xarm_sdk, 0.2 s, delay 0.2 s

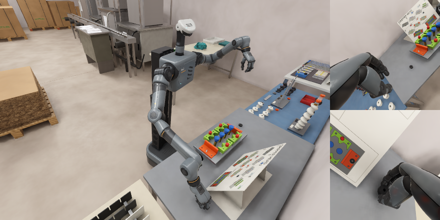R 623 -561 23, 1 -1 -100, 98 -21 1, 23, tips 16 26 123, 25 66 125, 6 65 124, -13 41 64. L 448 379 410, 0 0 -100, -91 42 0, 22, tips 17 -27 124, 25 -66 125, 6 -66 124, -13 -40 67. Base. Camera 680 -970 898, -49 63 -61, 78 63 2
right.set_servo_cartesian([623.1, -560.6, 22.5, 179.4, 0.4, 78.0])
right.set_gripper_position(201)
right.move_thumb(16.4, 26.2, 123.4)
right.move_index(25.3, 66.3, 125.0)
right.move_middle(5.6, 64.6, 124.2)
right.move_ring(-13.2, 40.5, 64.0)
left.set_servo_cartesian([448.4, 379.2, 409.9, -179.7, 0.0, -114.9])
left.set_gripper_position(197)
left.move_thumb(16.9, -27.3, 123.6)
left.move_index(25.2, -65.9, 125.0)
left.move_middle(5.6, -66.1, 124.4)
left.move_ring(-13.1, -40.2, 66.6)
base.move(0.0, 0.0, 0.0)

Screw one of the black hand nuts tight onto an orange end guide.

right.set_servo_cartesian([622.5, -559.6, 57.1, 179.4, 0.3, 78.0])
right.set_gripper_position(69)
right.move_thumb(18.4, 43.2, 118.5)
right.move_index(24.3, 56.8, 122.0)
right.move_middle(5.6, 57.6, 121.7)
right.move_ring(-13.2, 40.6, 59.2)
left.set_servo_cartesian([448.2, 379.2, 410.0, -179.7, 0.0, -114.9])
left.set_gripper_position(198)
left.move_thumb(16.8, -27.4, 123.5)
left.move_index(25.4, -65.8, 124.9)
left.move_middle(5.6, -66.3, 124.5)
left.move_ring(-13.3, -40.2, 66.7)
